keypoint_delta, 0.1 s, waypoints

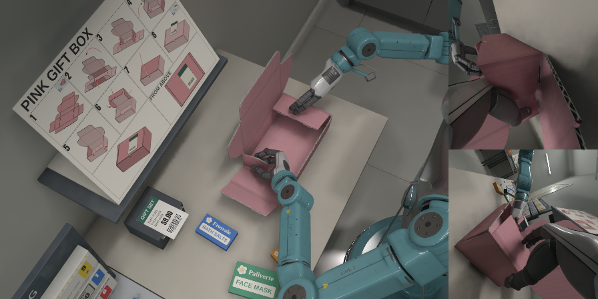R 139 1284 842, -54 84 2, -55 -33 -77, 78, tips 15 1 124, 20 94 126, 4 93 125. L 0 1345 682, -76 53 37, -46 -6 -88, 0, tips 17 -39 122, 22 -51 124, 4 -51 123. Base. Camera 1377, -6 88 48, 100 7 0

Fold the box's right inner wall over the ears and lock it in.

R498526491487493504493495511t500502500i501500500m500497500 L500510499497495499496495499t503475488i497517491m500505497 B499500500
